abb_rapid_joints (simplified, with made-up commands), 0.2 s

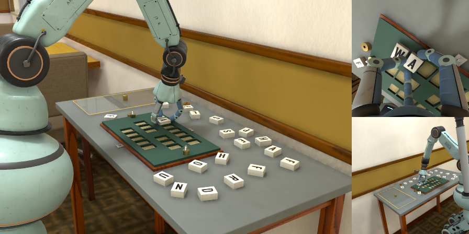R joints 11 31 113 43 32 56, 437 -4 33, 8 32 -94, -23 -91 -33, 36, tips 0 -18 141, 29 9 145, -29 8 145. Torso joints 240. Base. Camera -435 -941 498, 66 67 -34, 71 -71 0
MoveAbsJ [10.7,31.1,113.5,42.6,32.3,56.0], v10, fine, tool0;
g_MoveTo 36.5;
Set_thumb [0.0,-18.1,141.3];
Set_index [29.1,8.5,144.9];
Set_middle [-29.2,8.3,145.0];
Set_torso [239.7];
Set_base [0.0,0.0,0.0];

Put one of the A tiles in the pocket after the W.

MoveAbsJ [10.8,30.1,113.7,42.0,33.0,56.6], v40, fine, tool0;
g_MoveTo 57.8;
Set_thumb [0.0,-32.1,146.3];
Set_index [36.1,18.5,146.9];
Set_middle [-34.2,20.3,147.0];
Set_base [-0.1,-0.2,0.0];
